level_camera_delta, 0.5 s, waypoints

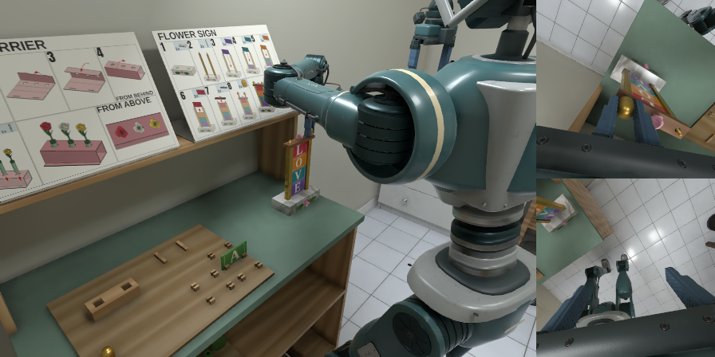R 448 174 980, 0 100 0, 89 0 45, 110. L 140 383 1060, -1 100 0, -44 0 -90, 23. Base. Camera 639, 0 47 88, 100 -1 0

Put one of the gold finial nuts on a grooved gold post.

R500500500 L500503500499633500478 B500500500
